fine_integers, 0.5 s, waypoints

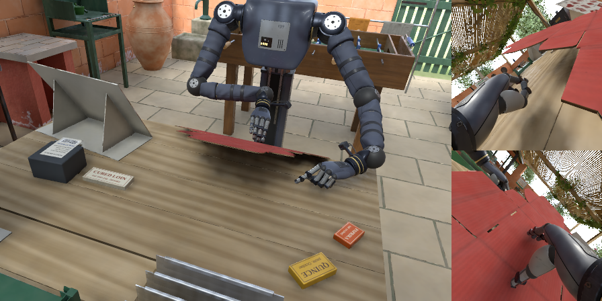R 426 57 798, 54 2 -84, 82 22 53, 96, tips 15 -12 123, 21 106 124, 4 106 125, -13 107 122, -28 104 102. L 665 282 796, 39 -46 -80, -52 61 -61, 0, tips 33 -78 94, 28 -106 124, 6 -41 64, -9 -37 59, -22 -38 55. Base. Camera 1536 272 1422, -81 -26 -52, -33 94 5
42647,5701,79756,16606,20831,5010,9600,1473,-1221,12299,2106,10627,12400,360,10628,12525,-1253,10672,12162,-2814,10438,10222,66521,28222,79552,-9615,26110,-8800,0,3280,-7819,9426,2791,-10590,12415,554,-4060,6364,-943,-3721,5894,-2184,-3780,5491,0,0,0

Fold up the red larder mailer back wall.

42902,5579,79556,16763,20849,4841,9600,1492,-1201,12307,2112,10562,12425,358,10630,12521,-1256,10666,12164,-2816,10434,10224,68410,19875,79052,-9574,26143,-8773,0,3265,-7754,9396,2877,-10969,12165,551,-4062,6355,-945,-3724,5885,-2151,-3746,5516,-21,0,0
